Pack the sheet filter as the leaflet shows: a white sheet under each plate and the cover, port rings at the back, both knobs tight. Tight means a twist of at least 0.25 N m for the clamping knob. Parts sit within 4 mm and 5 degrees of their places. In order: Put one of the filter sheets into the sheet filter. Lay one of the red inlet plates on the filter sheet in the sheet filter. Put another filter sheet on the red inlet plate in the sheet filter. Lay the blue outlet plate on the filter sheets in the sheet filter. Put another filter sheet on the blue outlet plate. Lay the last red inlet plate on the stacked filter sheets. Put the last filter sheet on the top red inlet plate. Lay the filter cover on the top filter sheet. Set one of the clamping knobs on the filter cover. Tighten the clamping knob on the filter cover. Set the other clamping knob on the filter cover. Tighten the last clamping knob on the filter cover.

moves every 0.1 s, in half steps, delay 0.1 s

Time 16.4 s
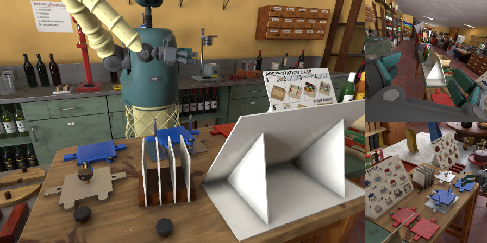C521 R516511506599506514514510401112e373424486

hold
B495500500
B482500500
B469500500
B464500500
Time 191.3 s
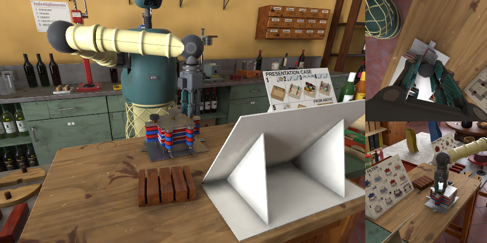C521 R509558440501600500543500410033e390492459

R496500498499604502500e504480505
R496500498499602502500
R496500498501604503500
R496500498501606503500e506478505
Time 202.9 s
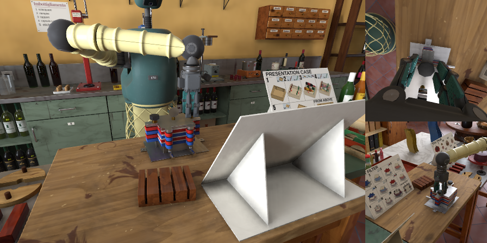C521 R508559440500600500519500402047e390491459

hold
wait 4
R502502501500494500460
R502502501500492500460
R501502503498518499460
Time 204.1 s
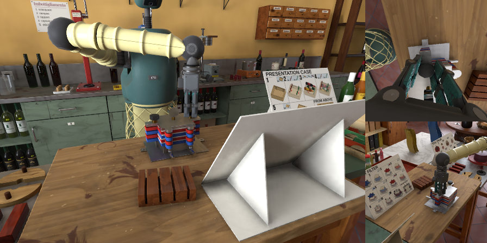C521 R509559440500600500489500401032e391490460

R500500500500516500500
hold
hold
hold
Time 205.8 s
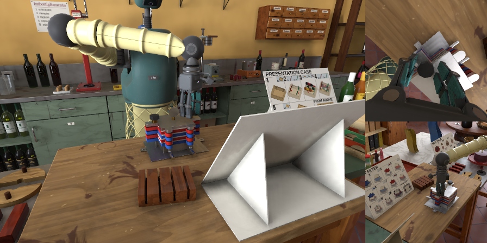C521 R509559440500600500440500420051e391487460

R500464500
R499442506
R495426518
R487428543e480464512
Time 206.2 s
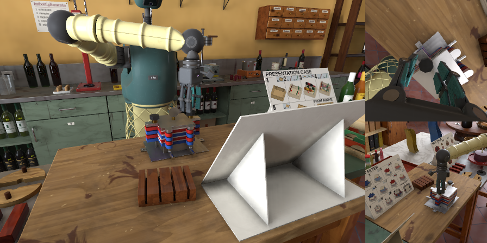C521 R509552440500600500439500420051e391483461

R479444566e471468512
R473458581e467470512
R472464587e468470513
R471468589e468472513
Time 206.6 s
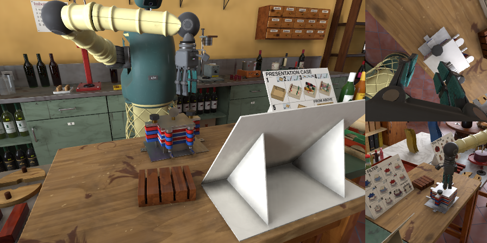C521 R505539453500600500440500420051e385475464

R471470589e472472515
R473470581e475474514
R476474571e480478512
R483482554e488482510
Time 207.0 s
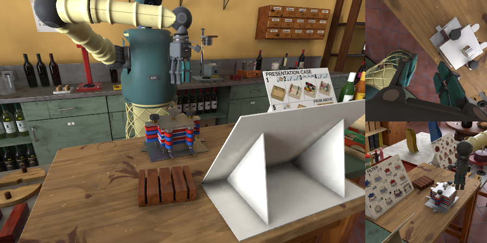C521 R499532472500600499440500420051e378469467

R489490537e495490506
R497494519e497498501
hold
R500500500
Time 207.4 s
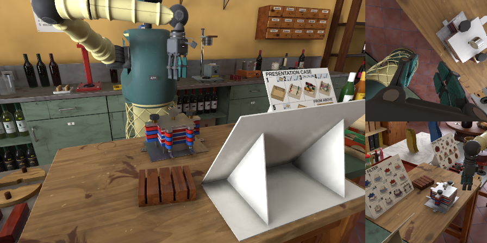C521 R496529480500600500440500420051e376466469

hold
hold
hold
hold
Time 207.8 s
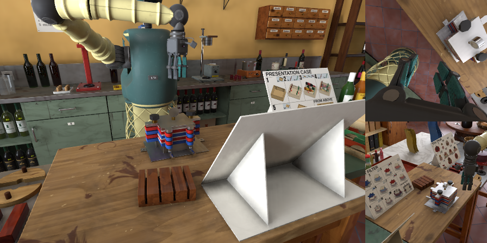C521 R496529480500600500440500420051e376466469

hold
hold
hold
hold
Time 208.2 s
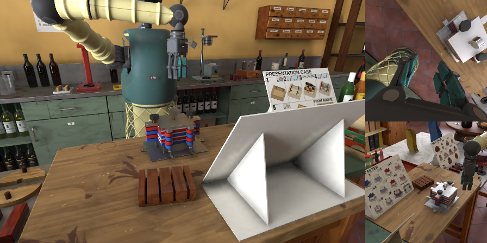C521 R496529480500600500440500420051e376466469

done
